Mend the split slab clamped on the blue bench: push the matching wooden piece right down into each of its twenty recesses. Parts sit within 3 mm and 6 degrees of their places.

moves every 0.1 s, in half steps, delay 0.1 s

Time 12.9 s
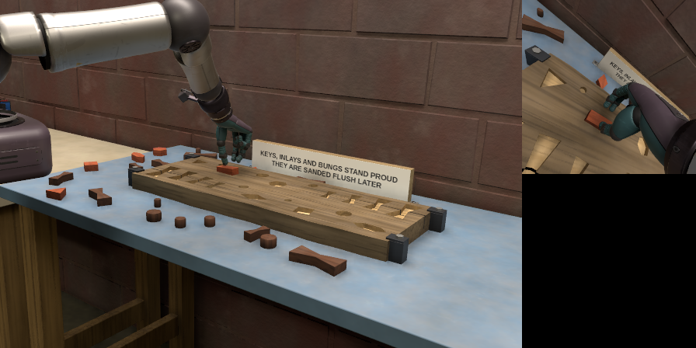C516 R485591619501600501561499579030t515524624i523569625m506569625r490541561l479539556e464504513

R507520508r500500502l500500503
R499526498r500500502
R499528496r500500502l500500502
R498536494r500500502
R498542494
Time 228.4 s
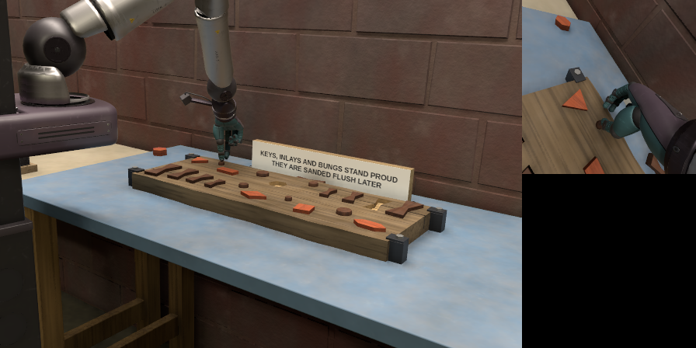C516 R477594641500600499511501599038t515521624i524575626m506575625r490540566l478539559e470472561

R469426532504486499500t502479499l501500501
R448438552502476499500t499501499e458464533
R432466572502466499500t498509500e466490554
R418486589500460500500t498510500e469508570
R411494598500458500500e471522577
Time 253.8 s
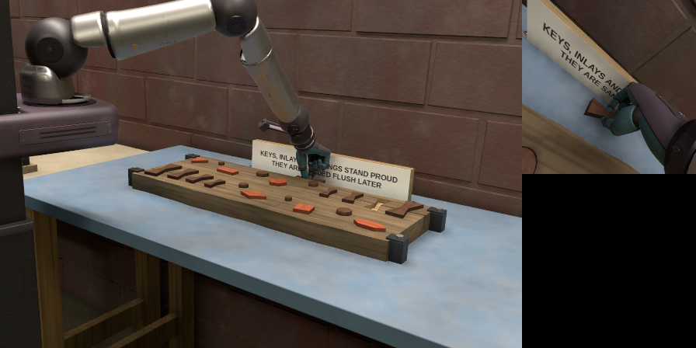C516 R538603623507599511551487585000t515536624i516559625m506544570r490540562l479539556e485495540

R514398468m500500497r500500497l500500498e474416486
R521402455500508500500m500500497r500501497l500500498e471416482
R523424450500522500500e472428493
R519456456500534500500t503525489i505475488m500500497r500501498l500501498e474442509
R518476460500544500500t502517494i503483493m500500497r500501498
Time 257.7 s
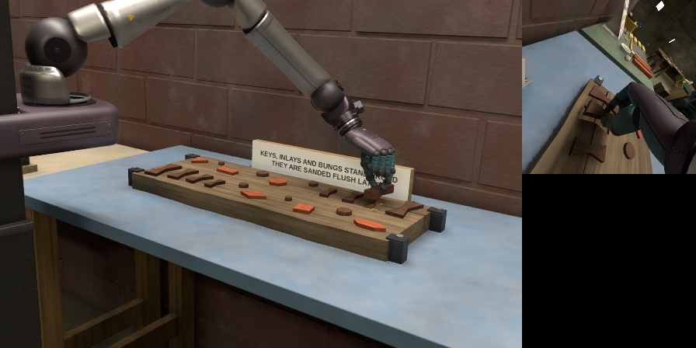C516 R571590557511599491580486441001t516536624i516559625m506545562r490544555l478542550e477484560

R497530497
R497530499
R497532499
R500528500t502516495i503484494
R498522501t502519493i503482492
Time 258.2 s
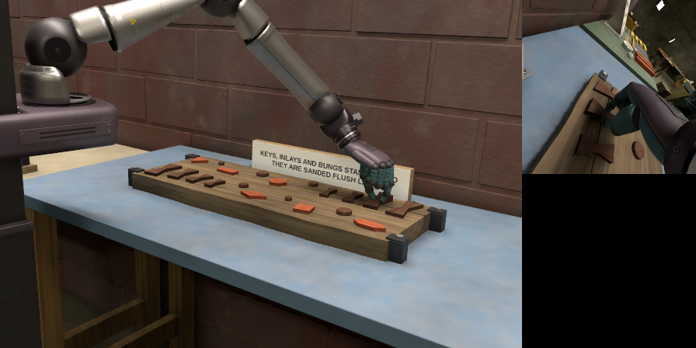C516 R571596557512599491580486441001t515535624i516559625m506545562r490544555l478542550e478488561

Rt503522492i504479491
Rt503525490i505476489
Rt503527488i505474487
Rt502528487i504472486
R499514498t502515495i503485495
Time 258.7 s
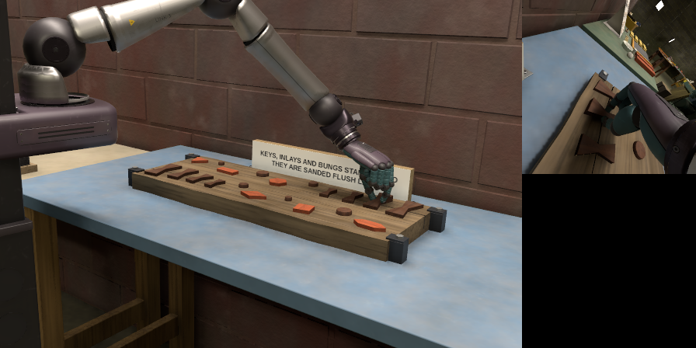C516 R571596557512599492579486441000t515536623i516558625m506545562r490544555l478542550e478489561

R499502498t501500500i501500500
R499496498t501497500i501502500
R497494497498500501500t501496500i500502499
R497488497
R497476497i500501500
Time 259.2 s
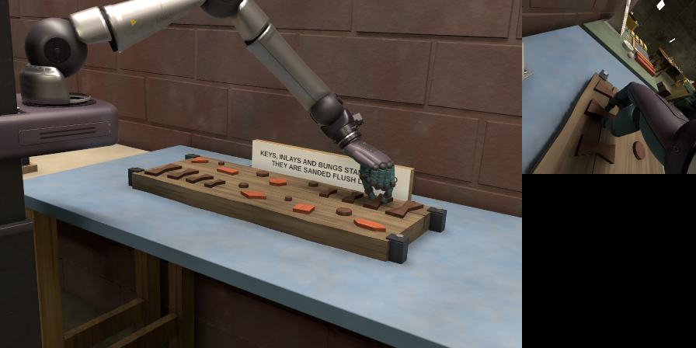C516 R571596557511599491580486441004t516533623i517561625m506545562r490544555l478542550e478488560

R501470496501500502500t500498500m500499502r500499502l500499501
R510472492506500504500t499498501i499501501m500499506r500499504l501498505
R519484487510500509500t499497501i499501500r500498507l500499504
R528492482510500511500i499501500m500500505r500499504l501498504
R525504481511500513500i499501500r500497504l500499504
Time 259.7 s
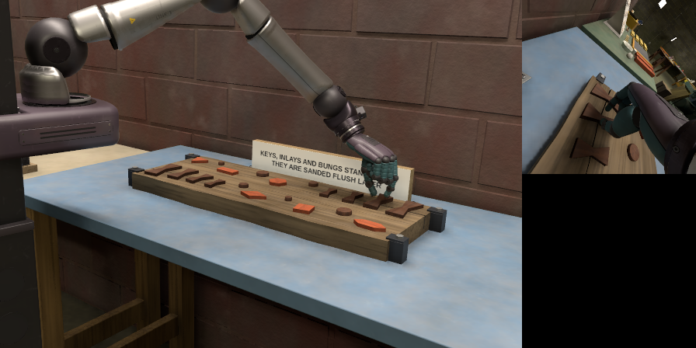C516 R573592556508600494580490441008t515530624i516563625m506544568r490542561l478540554e480486554

R514514487511500513500m500500502r500498504l501500504
R504522494510500509500m500500502
R497526497506500506500m500500502l500500502
R496528499m500500502r500501501
R493534498m500500502
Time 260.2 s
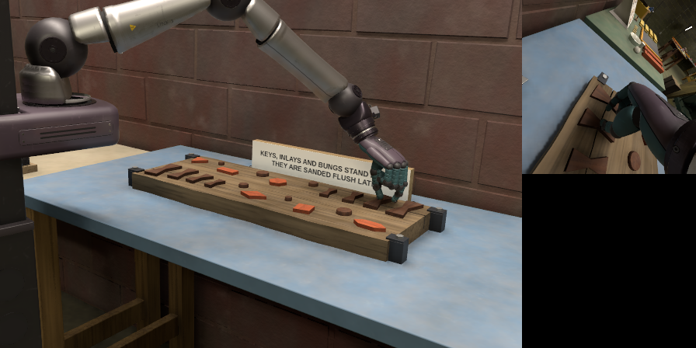C516 R575594554501600500580500441009t515530624i515564625m507543571r490540565l479539559e483490548

R495534498m500500502
Rm500500502
hold
hold
R491500486t502499501e494488508
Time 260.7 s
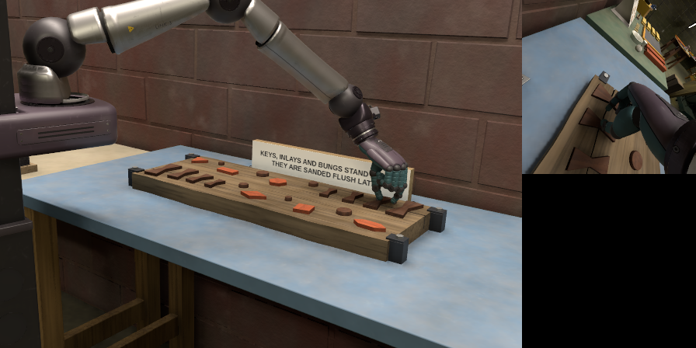C516 R575594554500600502580501441009t514530624i515564625m507543574r490540566l478539560e483491547

R488470470
R479464438
R469464409
R457480386t499500500
R454492378t499501500e483452457
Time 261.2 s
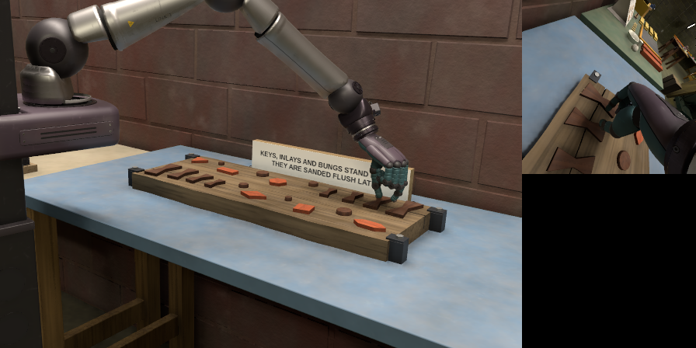C516 R572590544500600500580500440010t516529625i515564625m507543574r490540566l478539560e480481542

R454498378
R456498384
R461498397
R467498414
R477500446
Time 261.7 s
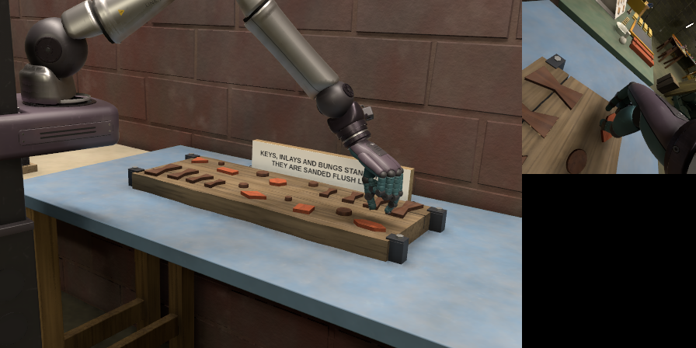C516 R563590520500600500580500441009t515530625i515564625m507543574r490540566l478539560e477474533

R488498472
R495498491
hold
hold
hold
hold
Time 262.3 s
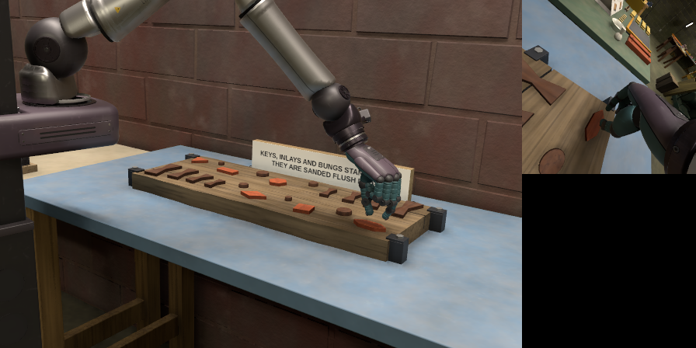C516 R562590515500600500580500440009t515530625i515564625m507543574r490540566l478539560e477473532

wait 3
R498508501
R496518501
R496524501
R496522501
R498518501
R497518499
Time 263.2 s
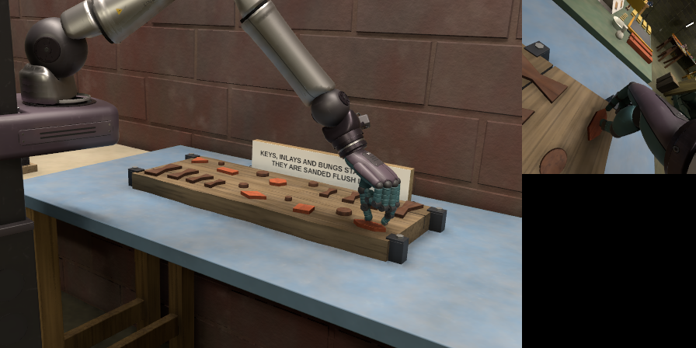C516 R561594516500600500580500440009t515530625i515564625m507543574r490540566l478539560e479476533

R497518499
R496524499
R494532500e509522520
R493538498
hold
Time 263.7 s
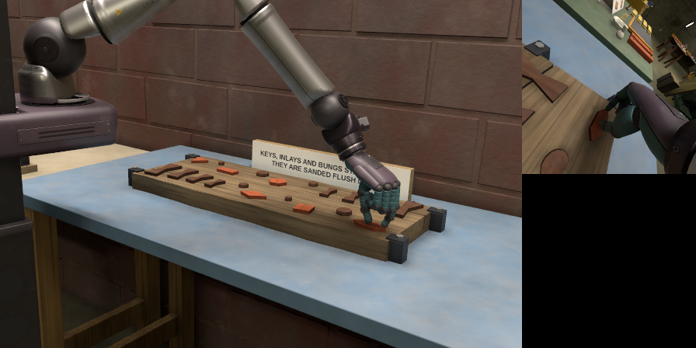C516 R562594516501600501580500441009t515529624i515564625m507543574r490540566l478539560e479477533

R493538498
hold
hold
R496496499t501486500i500514500
R496456499t501481500i500519500
R489416499t501478500i500521500
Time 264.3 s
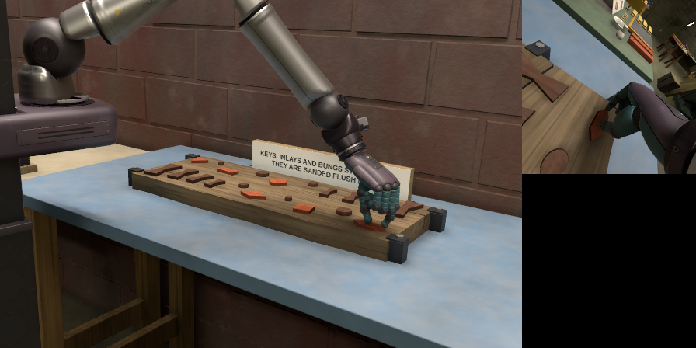C516 R561594516500600501580500440016t515525624i515570625m507543574r490540566l478539560e478476533

R479384501t500490500i500507500e451416485
R454384501t499500500i500498500
R436396503t499504500i500495500
R423410503
R416418501t500502500
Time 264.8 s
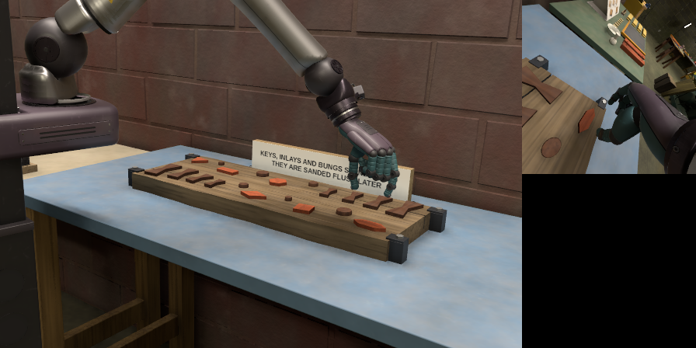C516 R555574516500600500580500440034t515513624i515580625m507543574r490540566l478539560e466458531

R422432501
R433446502
R458466500
R477482500
R491494499
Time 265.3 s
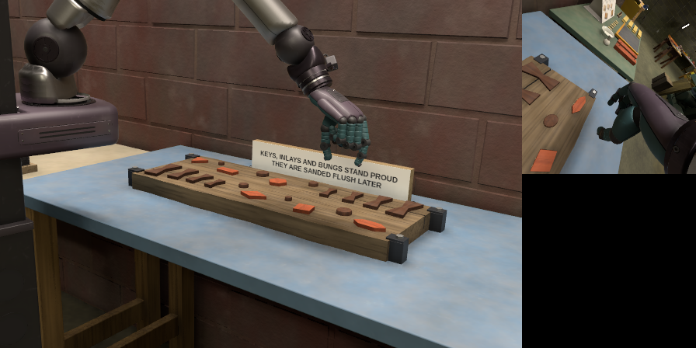C516 R541562516501600500580500440032t515514624i515579625m507543574r490540566l478539560e455447531

hold
hold
hold
hold
hold
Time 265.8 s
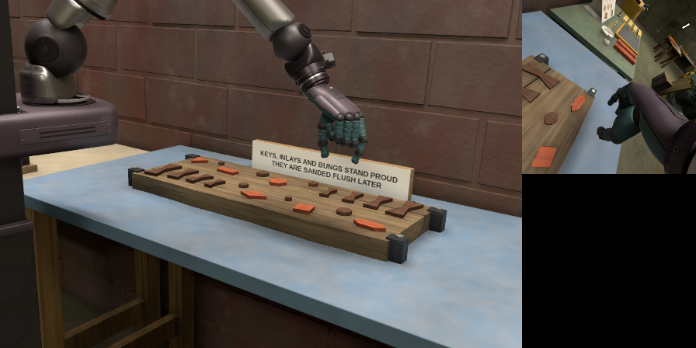C516 R541562516500600500580500440032t515514624i515579625m507543574r490540566l478539560e454447531

hold
hold
hold
hold
hold
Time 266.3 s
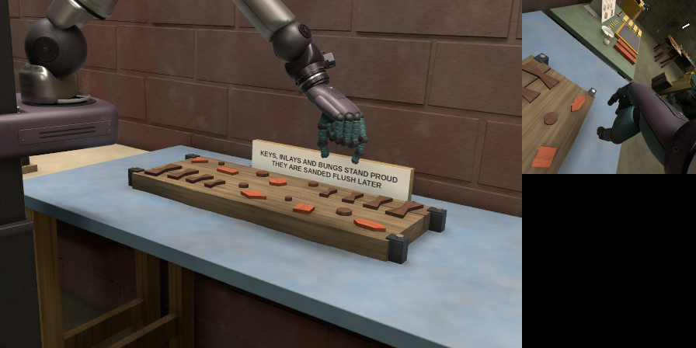C516 R541562516500600500580500440032t515514624i515579625m507543574r490540566l478539560e454447530

done
